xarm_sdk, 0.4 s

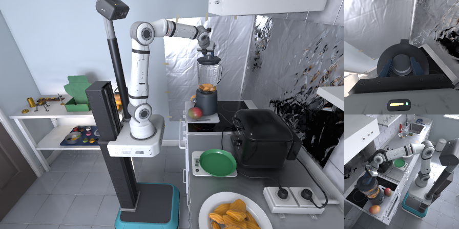R 482 416 438, 31 65 -69, 90 -43 1, 49. Base. Camera 331 -857 736, -9 85 -52, 100 7 -5
arm.set_servo_cartesian([482.3, 416.0, 437.7, 178.9, -46.0, 65.6])
arm.set_gripper_position(377)
base.move(0.0, 0.0, 0.0)

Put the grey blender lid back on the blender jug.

arm.set_servo_cartesian([481.6, 415.8, 411.8, 178.9, -46.0, 65.7])
arm.set_gripper_position(299)
base.move(-0.1, 0.0, 0.0)
